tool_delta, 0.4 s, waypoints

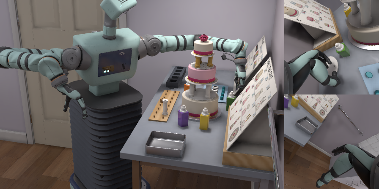R -255 606 1268, 0 100 0, 85 0 -53, 81, tips 13 -10 103, 18 89 104, 3 90 105. L 496 709 1791, -5 98 20, -19 -20 96, 15, tips 13 -19 90, 14 -58 90, 6 -36 62. Base. Camera 813, 0 39 92, 100 0 0

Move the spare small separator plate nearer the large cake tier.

R500500500500500500500t500500500i500500500m500500500 L448385544495497511505t500503501i499496501m500500501 B500500500
